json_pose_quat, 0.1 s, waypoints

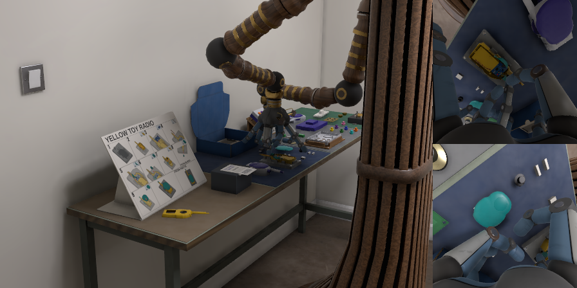R 497 -287 12, -26 2 -96, -19 98 7, 82, tips 0 35 122, 35 0 132, 0 136 163, -34 0 132. L 451 -149 65, 0 0 -100, 0 100 0, 15, tips 0 17 163, 144 0 160, 0 -17 163, -138 0 165. Base. Camera -669 1949 783, 53 -80 -28, -83 -56 -1
{"right": {"position": [0.497, -0.287, 0.012], "rotation": [0.130, 0.100, -0.986, -0.024], "gripper": 0.082, "thumb": [0.000, 0.035, 0.122], "index": [0.035, 0.000, 0.132], "middle": [0.000, 0.136, 0.163], "ring": [-0.034, 0.000, 0.132]}, "left": {"position": [0.451, -0.149, 0.065], "rotation": [0.001, -0.002, 1.000, -0.002], "gripper": 0.015, "thumb": [0.000, 0.017, 0.163], "index": [0.144, 0.000, 0.160], "middle": [0.000, -0.017, 0.163], "ring": [-0.138, 0.000, 0.165]}, "base": [0.000, 0.000, 0.000]}

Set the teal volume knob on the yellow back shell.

{"right": {"position": [0.496, -0.287, 0.012], "rotation": [0.130, 0.101, -0.986, -0.024], "middle": [0.000, 0.137, 0.163]}, "left": {"rotation": [-0.003, -0.004, 1.000, 0.000], "gripper": 0.014, "thumb": [0.000, 0.018, 0.163], "index": [0.147, 0.000, 0.157], "middle": [0.000, -0.017, 0.162], "ring": [-0.143, 0.000, 0.161]}, "base": [-0.001, 0.000, 0.000]}
